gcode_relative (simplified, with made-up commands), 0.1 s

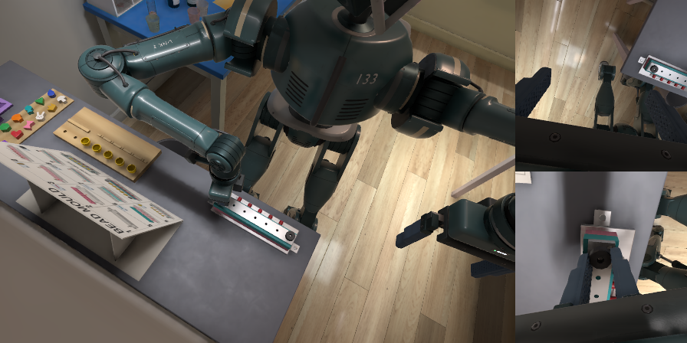R 336 -145 70, 0 0 -100, -99 -17 0, 23. L 416 242 359, 0 1 -100, 0 -100 -1, 110. Base. Camera 634 -37 773, -50 -6 -86, -34 93 13

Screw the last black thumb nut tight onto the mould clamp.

T1 G91 G1 X-0.4 Y0.4 Z-0.2 A0.0 B0.0 C-0.6 S18.6
